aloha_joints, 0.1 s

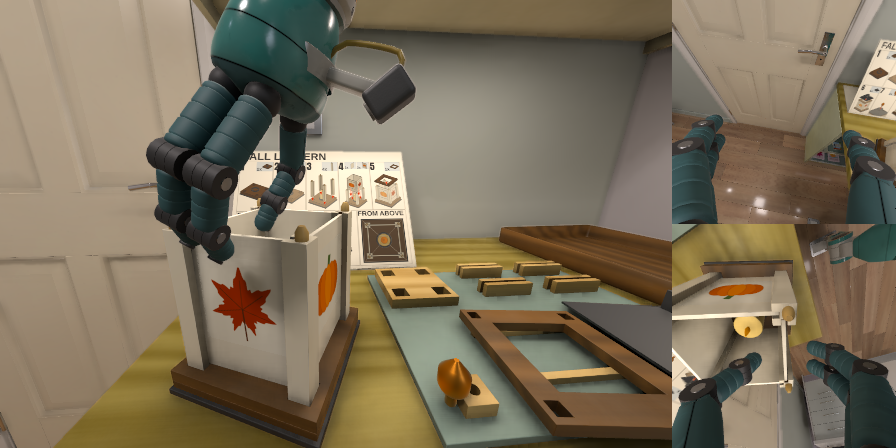R joints 149 37 -122 114 -42 27 87, 373 74 173, 7 37 -93, -96 27 3, 49, tips 0 -34 146, 12 33 146, -12 33 147. L joints -7 71 73 138 -98 100 -53, 318 472 316, 75 15 -64, 21 -98 1, 126, tips 0 75 145, 12 -74 147, -12 -74 147. Torso joints 465. Base. Head 0 14. Camera 201 0 215, 97 0 -24, 0 -100 0
[-0.129, 1.242, 1.279, 2.416, -1.716, 1.746, -0.928, 1.00, 0.000, 0.075, 0.145, 0.012, -0.074, 0.147, -0.012, -0.074, 0.147, 2.593, 0.638, -2.124, 1.985, -0.740, 0.476, 1.512, 0.39, 0.000, -0.034, 0.146, 0.012, 0.033, 0.146, -0.012, 0.033, 0.147, 0.465, 0.000, 0.000, 0.000, -0.001, 0.245]

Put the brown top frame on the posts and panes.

[-0.129, 1.244, 1.277, 2.416, -1.716, 1.745, -0.926, 1.00, 0.000, 0.075, 0.145, 0.012, -0.074, 0.147, -0.012, -0.074, 0.147, 2.587, 0.732, -2.055, 1.976, -0.740, 0.630, 1.366, 0.39, 0.000, -0.034, 0.145, 0.012, 0.033, 0.146, -0.012, 0.033, 0.146, 0.466, 0.000, 0.000, 0.000, -0.001, 0.245]
